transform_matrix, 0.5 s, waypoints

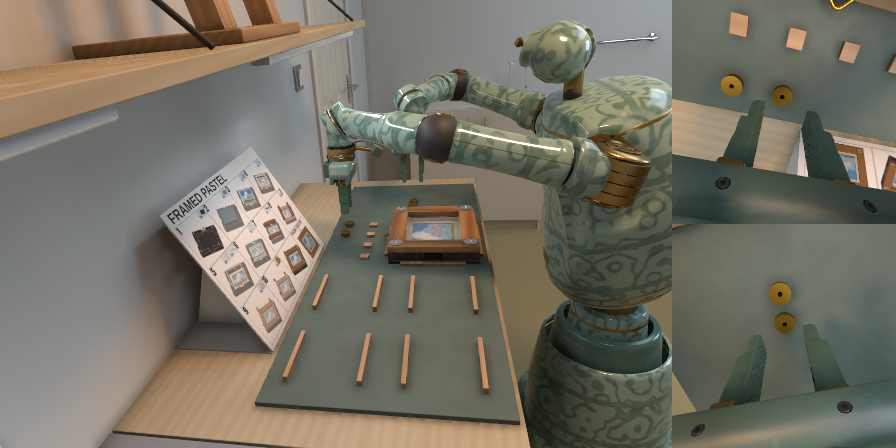R 495 -152 93, 1 2 -100, 100 3 1, 34. L 648 54 95, 0 0 -100, 0 100 0, 34. Base. Camera 414 1149 531, 22 -89 -40, -98 -19 -10
right matrix: -0.029 1.000 0.013 0.495 0.999 0.029 0.018 -0.152 0.017 0.013 -1.000 0.093; gripper: 0.034
left matrix: -1.000 -0.002 0.004 0.648 -0.002 1.000 0.004 0.054 -0.004 0.004 -1.000 0.095; gripper: 0.034
base: 0.000 0.000 0.000

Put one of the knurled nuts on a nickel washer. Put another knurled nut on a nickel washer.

right matrix: -0.004 1.000 0.019 0.495 1.000 0.004 0.021 -0.161 0.021 0.020 -1.000 0.023
left matrix: -1.000 -0.010 -0.007 0.656 -0.010 1.000 0.007 0.054 0.007 0.007 -1.000 0.025
